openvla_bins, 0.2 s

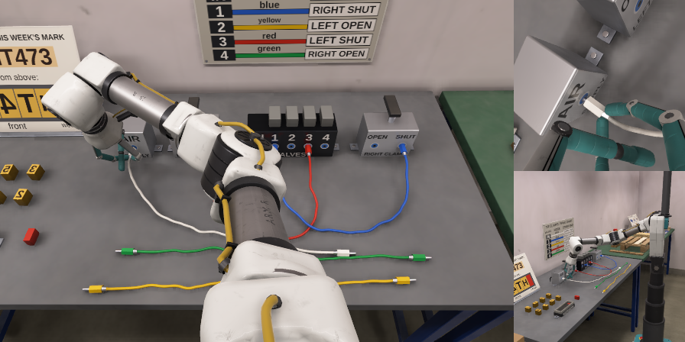R -330 -46 930, 2 27 96, 0 96 -27, 39, tips 0 53 154, 9 9 200, -8 9 200. Base. Camera 1594, -2 -63 -78

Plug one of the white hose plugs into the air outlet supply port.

129 122 131 128 128 128 42 128 128 128 128 128 128 128 128 128 128 128 128
